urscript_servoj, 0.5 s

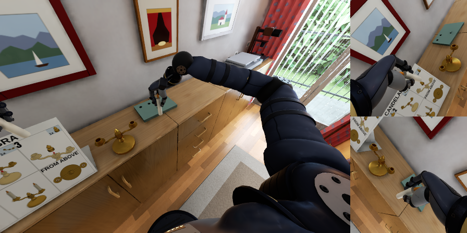R joints 89 48 -77 107 81 -66 19, 553 -135 251, 0 1 -100, 76 65 1, 12, tips 15 32 124, 23 59 125, 6 60 125, -10 43 56, -22 42 51. L joints 136 76 -108 117 91 -69 29, 494 304 372, 12 -3 -99, -96 25 -12, 13, tips 15 -31 124, 24 -59 125, 6 -58 125, -10 -43 56, -22 -42 51. Torso joints 793. Base. Camera 128 -38 596, 65 -27 -71, -39 -92 0
servoj([1.5478, 0.8427, -1.3398, 1.8591, 1.4094, -1.1601, 0.3391]) # right
rq_move(223) # right
set_thumb([0.015, 0.032, 0.124]) # right
set_index([0.023, 0.059, 0.125]) # right
set_middle([0.006, 0.060, 0.125]) # right
set_ring([-0.010, 0.043, 0.056]) # right
set_little([-0.022, 0.042, 0.051]) # right
servoj([2.3669, 1.3229, -1.8932, 2.0412, 1.5865, -1.2000, 0.5089]) # left
rq_move(222) # left
set_thumb([0.015, -0.031, 0.124]) # left
set_index([0.024, -0.059, 0.125]) # left
set_middle([0.006, -0.058, 0.125]) # left
set_ring([-0.010, -0.043, 0.056]) # left
set_little([-0.022, -0.042, 0.051]) # left
set_torso([0.793])
set_base([0.000, 0.000, 0.0000])

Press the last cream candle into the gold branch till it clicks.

servoj([1.5512, 0.7288, -1.3433, 1.7822, 1.3972, -1.1616, 0.3302]) # right
rq_move(255) # right
set_thumb([0.017, 0.044, 0.120]) # right
set_index([0.022, 0.051, 0.122]) # right
set_middle([0.006, 0.054, 0.123]) # right
set_little([-0.021, 0.042, 0.051]) # right
servoj([2.2776, 1.2591, -1.9094, 2.0221, 1.5936, -1.0988, 0.4510]) # left
rq_move(255) # left
set_thumb([0.016, -0.040, 0.122]) # left
set_index([0.023, -0.054, 0.123]) # left
set_middle([0.006, -0.054, 0.123]) # left
set_ring([-0.011, -0.043, 0.055]) # left
set_base([0.000, 0.000, -0.0002])
